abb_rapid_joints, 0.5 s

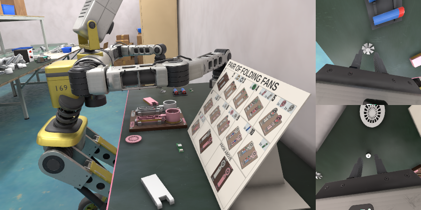R joints 91 7 -87 51 -91 93 -104, 567 -54 793, 0 0 -100, -53 -85 0, 34. L joints 96 82 -93 116 92 -92 3, 360 367 790, 0 0 -100, -53 -85 0, 32. Torso joints 228. Base. Camera 221 -1014 1155, 8 94 -33, 99 -10 -5
T_ROB_R: MoveAbsJ [90.8,7.3,-86.8,51.5,-91.4,93.1,-103.8], vmax, fine, tool0;
T_ROB_R: g_MoveTo 33.7;
T_ROB_L: MoveAbsJ [95.7,81.7,-92.9,116.3,92.1,-92.1,2.9], vmax, fine, tool0;
T_ROB_L: g_MoveTo 32.0;
Set_torso [228.5];
Set_base [0.0,0.0,0.0];

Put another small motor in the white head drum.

T_ROB_R: MoveAbsJ [88.5,7.4,-87.8,51.9,-92.4,90.8,-103.5], vmax, fine, tool0;
Set_base [-0.1,0.0,0.0];
